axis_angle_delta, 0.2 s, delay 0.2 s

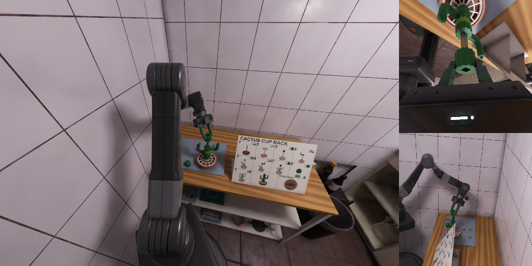R 416 -355 1014, -53 -7 -85, 14 -99 0, 41. Camera -93 -40 1542, 68 -35 -65, -45 -89 0

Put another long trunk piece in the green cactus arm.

position: 0.0 0.0 -1.4; rotation: 0.57 -0.22 -0.79 0.8; gripper: 0.1
